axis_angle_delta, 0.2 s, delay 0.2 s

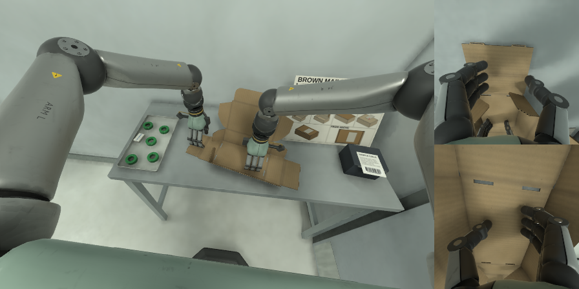R 537 -94 20, 0 3 -100, -100 6 0, 52, tips 0 -36 145, 23 33 146, 0 34 147, -23 33 146. L 623 137 40, -3 -10 -100, 96 -28 0, 66, tips 0 42 145, 23 -41 147, 0 -41 147, -23 -41 146. Base. Camera 129 10 619, 62 7 -78, 12 -99 0

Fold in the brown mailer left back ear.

right position: -0.6 0.0 -1.6; rotation: 0.83 -0.53 -0.14 1.3; gripper: 5.6; thumb: 0.0 -0.2 0.0; index: 0.0 2.5 0.2; middle: 0.0 0.2 0.1; ring: 0.0 0.0 0.0
left position: -0.6 -1.1 -0.1; rotation: -0.02 -0.25 -0.97 12.4; gripper: 6.6; thumb: 0.0 0.0 0.0; index: 0.0 0.0 0.0; middle: 0.0 0.1 0.0; ring: 0.0 0.0 0.0
base: 0.0 0.0 0.0
